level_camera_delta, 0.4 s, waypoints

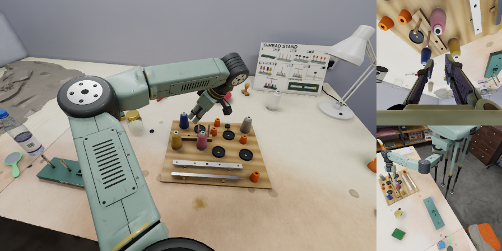R 32 417 515, -38 88 27, -59 0 -81, 26. Base. Camera 1346, 0 67 74, 100 0 0

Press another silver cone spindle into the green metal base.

R557523530501495501500 B500500500
